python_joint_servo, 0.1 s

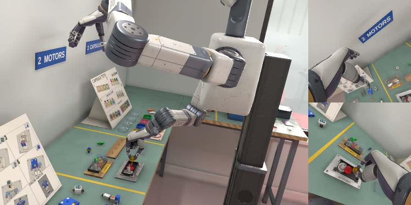R joints 12 8 -67 108 -22 -90 66, 370 53 68, 4 0 -100, 100 -1 4, 1, tips 15 34 124, 16 57 125, 7 44 65, -10 42 58, -22 41 52. L joints 100 37 -71 103 -110 97 -118, 568 126 514, 0 0 -100, -100 0 0, 96, tips 15 12 123, 21 -106 124, 4 -106 125, -13 -107 122, -28 -104 102. Torso joints 808. Camera 133 1205 688, 14 -94 -30, -97 -19 13
right.servo_j([0.210, 0.145, -1.174, 1.882, -0.385, -1.566, 1.157])
right.gripper.move(0.001)
right.move_thumb(0.015, 0.034, 0.124)
right.move_index(0.016, 0.057, 0.125)
right.move_middle(0.007, 0.044, 0.065)
right.move_ring(-0.010, 0.042, 0.058)
right.move_little(-0.022, 0.041, 0.052)
left.servo_j([1.744, 0.638, -1.235, 1.802, -1.928, 1.691, -2.063])
left.gripper.move(0.096)
left.move_thumb(0.015, 0.012, 0.123)
left.move_index(0.021, -0.106, 0.124)
left.move_middle(0.004, -0.106, 0.125)
left.move_ring(-0.013, -0.107, 0.122)
left.move_little(-0.028, -0.104, 0.102)
torso.move(0.808)

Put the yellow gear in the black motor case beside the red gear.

right.servo_j([0.208, 0.147, -1.174, 1.869, -0.386, -1.551, 1.163])
right.gripper.move(0.000)
right.move_thumb(0.015, 0.041, 0.122)
right.move_index(0.017, 0.050, 0.123)
right.move_middle(0.007, 0.044, 0.064)
right.move_ring(-0.010, 0.041, 0.058)
right.move_little(-0.021, 0.041, 0.052)
